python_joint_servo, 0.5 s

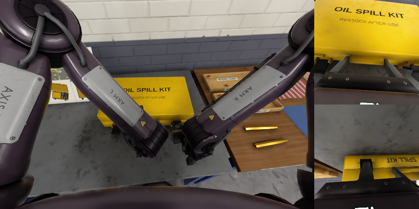R joints 116 15 -139 139 -52 -55 13, 402 -100 62, 69 13 -71, -18 98 0, 0. L joints 116 -5 -129 128 -73 -37 45, 422 52 74, 71 2 -70, 3 -100 0, 100. Torso joints 726. Base. Head 0 52. Camera 129 -1 581, 62 0 -78, 0 -100 0
right.servo_j([2.027, 0.265, -2.433, 2.424, -0.910, -0.954, 0.222])
right.gripper.move(0.000)
left.servo_j([2.032, -0.085, -2.259, 2.239, -1.265, -0.653, 0.794])
left.gripper.move(0.100)
torso.move(0.726)
base.move(0.000, 0.000, 0.000)
head.move(0.000, 0.899)

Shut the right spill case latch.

right.servo_j([2.022, 0.373, -2.409, 2.403, -0.855, -0.928, 0.059])
left.servo_j([2.029, -0.081, -2.261, 2.235, -1.258, -0.648, 0.786])
left.gripper.move(0.098)
